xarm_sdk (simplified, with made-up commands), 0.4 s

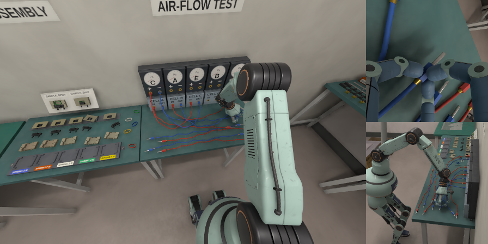R 505 -271 24, -3 -61 -79, -89 -35 30, 9, tips 0 -14 133, 7 4 130, -12 9 133. Base. Head -10 54. Camera 46 197 693, 58 -10 -81, -17 -98 0
arm.set_servo_cartesian([504.7, -270.9, 24.0, 159.0, -32.0, -57.2])
arm.set_gripper_position(54)
arm.move_thumb(0.0, -14.3, 132.8)
arm.move_index(7.2, 4.2, 130.0)
arm.move_middle(-12.4, 8.6, 132.9)
base.move(0.0, 0.0, 0.0)
head.move(-10.0, 54.0)

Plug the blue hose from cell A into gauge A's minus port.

arm.set_servo_cartesian([505.4, -265.5, 33.2, 159.0, -32.0, -56.7])
arm.set_gripper_position(0)
arm.move_thumb(0.0, -10.3, 129.8)
arm.move_index(5.2, 3.2, 129.0)
arm.move_middle(-6.4, 3.6, 128.9)
base.move(-0.1, -0.1, 0.0)
head.move(-10.1, 53.9)
